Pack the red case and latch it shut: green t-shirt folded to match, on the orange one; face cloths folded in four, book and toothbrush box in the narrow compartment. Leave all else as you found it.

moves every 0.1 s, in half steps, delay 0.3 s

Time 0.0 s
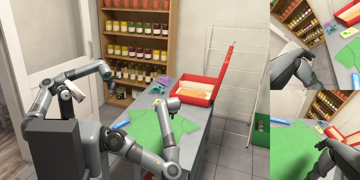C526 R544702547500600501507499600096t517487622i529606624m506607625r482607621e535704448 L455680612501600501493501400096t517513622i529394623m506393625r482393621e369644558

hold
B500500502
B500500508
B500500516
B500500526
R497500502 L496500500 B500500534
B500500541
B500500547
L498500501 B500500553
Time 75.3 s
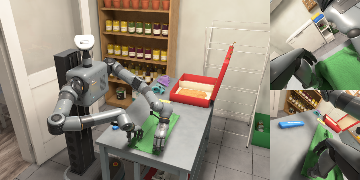C526 R492727542502600503553497585053t517512624i527582625m506582625r484582621e395668498 L530726524499600497531503595054t517488623i527418625m506418624r484418621e502673627

R498510501 L505512504
R498508501 L502508503
hold
L500500500
hold
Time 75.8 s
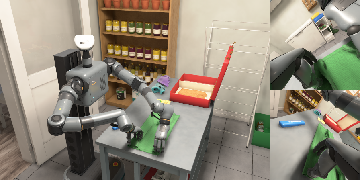C526 R492729542502600503553497585053t517512624i527582625m506582625r484582621e395669498 L531729525499600497531503595054t517488623i527418625m506418624r484418621e502674627

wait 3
R500502500 L500502500
R500508500 L500508500
R501514502 L500514500
R501514502 L500516500
R500512500 L500514500
R500510500 L500510500
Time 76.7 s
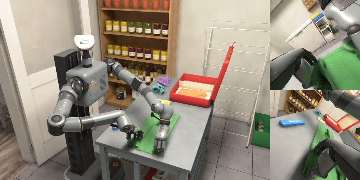C526 R491730542502600503553497585053t517512624i527582625m506582625r484582621e395670498 L531730525499600497531503595054t517488623i527418625m506418624r484418621e502674627

R500510500m500501499 L500508500
L500508500t500500501
R499508498
L502508499t501500501
L502510499
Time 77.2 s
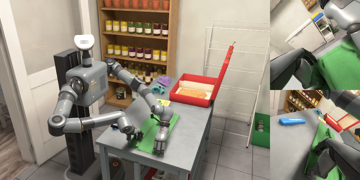C526 R492732542502600502553497585054t517511623i527582625m506582624r484582621e395671498 L531732525499600497531503595054t516489623i527418625m506418624r484418621e500675626

hold
Ri500501499
hold
Rt500501501
L500508500i500499500
hold
Rt501501500i500500501 L501508502498500501500t501499499
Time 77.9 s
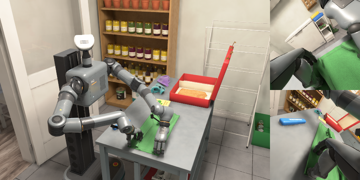C526 R492732542502600502553497585054t517511623i527582624m506582624r484582621e395671498 L531732525499600497531503595054t516489624i527418625m506418624r484418621e500675625

hold
hold
L502508499t502500500i500500501
hold
hold
Lt501500501
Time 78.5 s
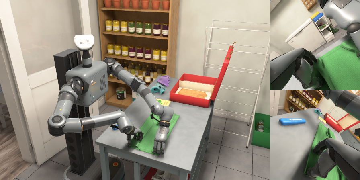C526 R492731542502600502553497585054t517512624i527582625m506582624r484582621e395671498 L531732525499600497531503595054t516488623i527418625m506418624r484418621e501675626

Rt500502500i500498500m500498501r500498500 L500508500t500498500i500502499m500502500r500502500
R501508502t500509499i500495499m500498500r500495500 L501508502t500492500i500503499r501506500
R502508503t501519497i499490499m500495499 L502510503t501484499i499508499m500504500
R503508505t502531493i499484497m500492498r500495500 L503510505t502473495i499513498m500507498r500505500
R503508505t503529492i499483497m500490498r500495500 L503510505t503469492i499517497m500510498r500504500
R504506502t502517496i499488498m500491499r501493500 L503508505t502477494i499514498m500510499r500506500
R502504503t500504500i500495500r501494500 L502504506t501493499i499507499r501507500
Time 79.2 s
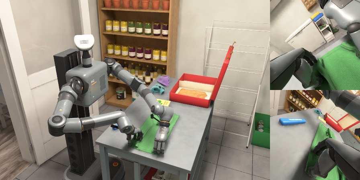C526 R492732542502600502553497585044t517518623i526577624m506580624r485578621e395671498 L531732525499600497531503595047t516484623i526421624m506420624r485422621e501675626

R502506503t499494503i500501501m500499501r500497500 L503506508t499503502i500503500m500504500r501508500
R502506503t499486505i500505502m500501502r500500499 Lt499505503i500501501
R502506503t499481505i501508502m500503502r500502500 L503508505t499508503i500499501m500500501r500502500
R502508503i501506502m500501502r500499500 L504510507t499511503i500497501m500499501r500498500
R502510503t499487502i500505501r500499500 L505510508t499513503i500495501m500498501r500496500
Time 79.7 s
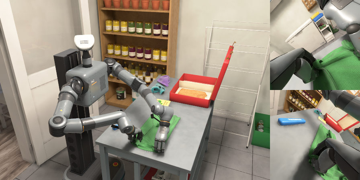C526 R492732543502600503553496585008t518541619i525563622m506569622r485570621e396672499 L531733526499600496531504595010t518460619i525435623m506432623r485431621e502677628

R502510503t499494502i500500501m500498501r500497500 L505510508t499510503i500498502m500501501r500499500
R503510501t500501501i500499500m500501500r501494500 L504512507t500509502i500499501
R503510501t501510498i500495499m500499499 L504512507t500499500i500501500m500501500r500505500
R504510502t502521494i499489497m500495498 L505514508t501489497i499507498m500504498r500505500
R503508505t503527490i499485496m500493498r500498500 L505512508t502481494i499511497m500506498
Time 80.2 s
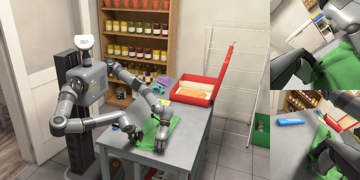C526 R493732545502600503553496585025t517527623i526569624m506569624r485570621e397672499 L531733527499600496531504595021t517469622i525432624m506431624r485431621e502677630

R505506504t502521491i499487496m500493498 L505510508t503475490i499515495m500508497
R504506502t502515494i499489497m500494499r500498500 L504508507t503480492i499512496r500502500
R502506503t502516493i499489496r500497500 L504508507m500505499
R502506503i499488496m500494499 L505510508t503483493i499512497m500505499r500502500
R503508505t502518492i499487495m500493498r500497500 L505510508t503482492i499514496m500507498r500502500
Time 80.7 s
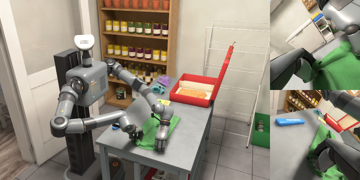C526 R494732546502600503553497585003t518543619i525561623m506564623r486564621e398673499 L532733529499600496531504595004t517458619i525438623m506437623r486436621e503678631

R505508504 L505510508r500502500
R505506504i499486495r500498500 L505512508t503482491i499516495m500507498r500502500
R504508502 L505512508t503481491m500507498r500502500
Rr500499500
R501508502m500493498r500499500 Lm500508498
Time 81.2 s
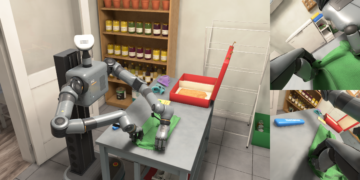C526 R494732547502600503553496585002t518543620i525561623m506562623r486560621e398674499 L532733530499600496531504595003t518457620i525437624m506438623r486439621e504678633

L505510504i499516495r500501500
Rt503519492 Lm500508497
Ri499485495r500499500 Lt503480491
Lt503479490i499517494m500508497r500501500
Rt503520491m500493498r500499500
Ri499484494m500492497r500498500
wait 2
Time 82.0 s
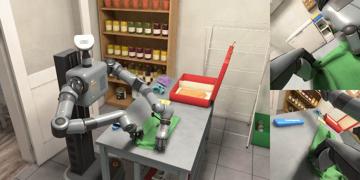C526 R495732547502600503553496585001t518543620i525561624m506561624r486558621e399674499 L532733530499600496531504595002t517457621i525437624m506438624r487443621e504679634

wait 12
R501498502 L505500504504502500500
R502486503498498501500 L504488507506504498500
R506478506498498501500i499483494 L504476507
R505472508498498501500m500492497 L505470508503502498500r500501500
R506468513498498501500t503520490 L504468509503502498500
R506468513t503521490r500499500 L505468511504504500500m500509497
R507470515498500501500i499483493m500492497 L508468512
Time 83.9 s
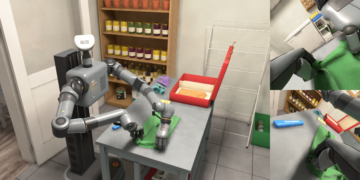C526 R495730548501600502553497585001t518544621i525561624m506561624r487557621e399673499 L533730532499600498532502595002t517457621i525438624m506439624r487443621e505677634

R508470516497500502500 L507468515
R509470518i499482493 L507468515t503478490i499517494
R510470520m500491496 L508468516
R510470522498500501500 L509468518m500509496
R514468525497500502500 L510466522500502500500t503477489i499518493r500501500
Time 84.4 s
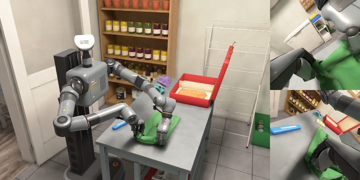C526 R497721551500600500552499585001t518543621i525561624m506561624r487556621e403671498 L535722535500600501534499594002t517457621i525438624m506439625r487444621e507674636

R516466528 L514466529
R517466534498500501500r500499500 L519466533498500501500
R519466537497500502500 L519466537497500502500
R523464542 L521464539497500502500
R524464544497500502500t503522489 L523464542497500502500
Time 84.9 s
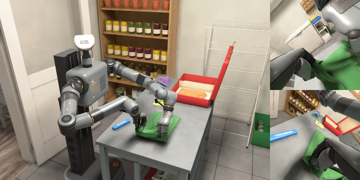C526 R500713557499600499552502585001t518543621i525561625m506561624r487556621e409670499 L537713540500600500535500594002t517457621i525438625m506439625r487444621e511672641

R523468542 L524466541495500503500e513490539
R515478526498500501500 L516480528
hold
hold
hold
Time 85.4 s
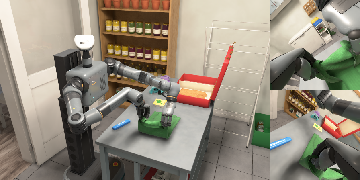C526 R506703568497600496552505585001t518543621i525561625m506561624r487555621e422669502 L543703551498600497535504594002t517457621i525438625m506439625r487444621e514670651

R500500500
hold
R502500503
hold
hold
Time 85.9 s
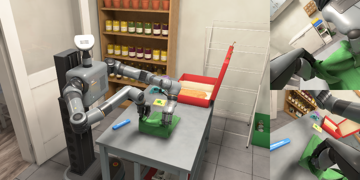C526 R506702569497600496552505585001t518543621i525561625m506561624r487555621e423669502 L544702552498600496535504594002t517457621i525438625m506439625r487444621e515670652

hold
hold
R507492515498500501500 L507492515497500499500
R514484529 L513484527
R517482537497498502500 L518482536496500500500
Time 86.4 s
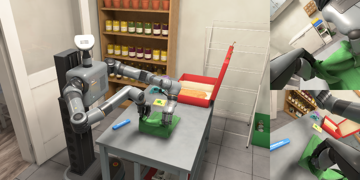C526 R506702570497600496552505585001t518543621i525561625m506561624r487555621e424669502 L544702552498600496535504594002t517457621i525438625m506439625r487444621e515670652

R517486537496500500500 L518488536494500502500
R517490537496500500500 L517490534
R516494535497500502500 L517494534497500502500
R516496535497500502500 L517494534495500503500
R517498537495500503500 L519498537495500503500
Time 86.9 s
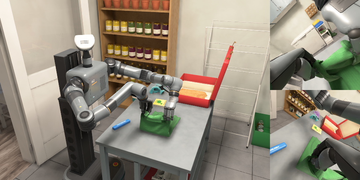C526 R510699577496600493551508585001t518543621i525561624m506561624r487555621e431668505 L547699559498600492534508594002t517457621i525438625m506439625r487444621e516670658

R518498539495500503500 L519498537494500502500
R518500539494500502500 L519500537494500502500
R521502539494500502500 L519504537494500502500
R520508542495500503500e541488531 L521508539495500503500
R521514544495500503500 L522514541493500504500
